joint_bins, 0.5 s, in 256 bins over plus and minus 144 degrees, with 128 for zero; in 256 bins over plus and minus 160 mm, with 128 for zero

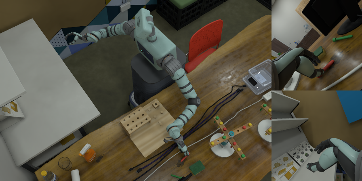R joints 25 50 8 132 135 108 -92, 525 -427 349, 97 -4 -23, 0 -99 15, 42, tips 13 12 104, 18 67 105, 3 67 105. L joints -3 49 26 97 35 -109 111, 323 695 56, -1 25 -97, 4 -97 -25, 19, tips 12 -24 105, 18 -55 106, 4 -55 105. Torso joints 197. Base. Camera 849 931 1809, -28 -41 -87, -80 60 -3

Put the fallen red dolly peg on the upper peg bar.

128 128 128 128 128 128 128 134 128 128 128 128 128 128 128 128 128 129 128 128 126 127 129 128 60 128 128 128 128 128 128 128 128 128 128 128 128 128
